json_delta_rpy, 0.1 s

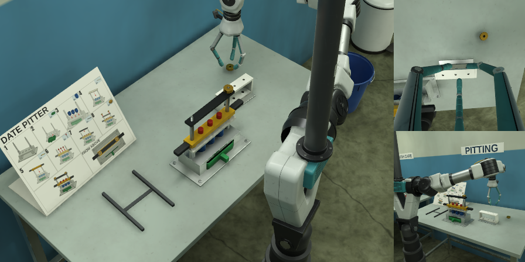R 490 -508 155, -1 1 -100, -75 -67 0, 43, tips 0 -28 200, 24 14 199, -24 14 200. Base. Camera -212 915 1503, 35 -58 -74, -86 -51 0

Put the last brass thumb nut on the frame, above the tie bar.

{"arm": {"position": {"x": 8.2, "y": -16.7, "z": -11.7}, "rotation": {"roll": 0.3, "pitch": 0.0, "yaw": 0.9}}}
